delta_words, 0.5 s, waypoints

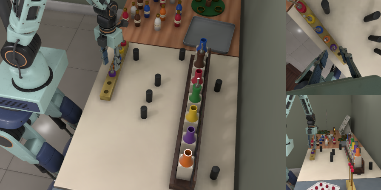R -135 1022 1012, 0 100 0, 83 0 -56, 48. Base. Camera 1903, 0 77 63, 100 0 0

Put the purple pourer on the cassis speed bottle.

R down 46 tipaway 0 close 40 B500500500
